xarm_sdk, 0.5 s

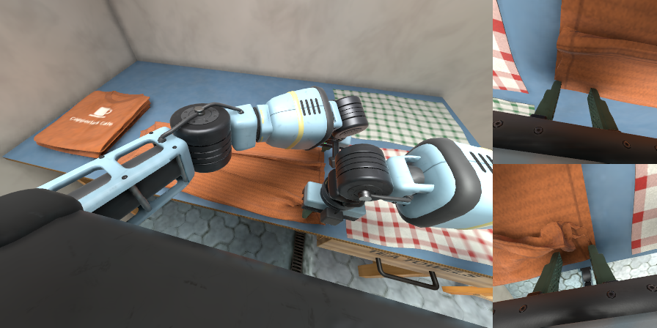R 380 -123 824, -1 0 -100, -1 -100 0, 41. L 626 -123 827, 41 0 -91, 0 100 0, 41. Base. Head 14 54. Camera 200 18 1253, 56 14 -81, 25 -97 0
right.set_servo_cartesian([379.9, -122.8, 824.2, -179.8, 0.3, -0.6])
right.set_gripper_position(313)
left.set_servo_cartesian([625.6, -122.8, 826.8, 179.9, 24.2, 179.7])
left.set_gripper_position(320)
base.move(0.0, 0.0, 0.0)
head.move(14.3, 54.5)

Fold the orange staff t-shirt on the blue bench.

right.set_servo_cartesian([379.6, -122.6, 820.3, -179.8, 0.3, -0.6])
left.set_servo_cartesian([626.8, -122.1, 823.3, 179.9, 24.2, 179.6])
base.move(0.1, 0.0, 0.0)
head.move(14.3, 54.3)
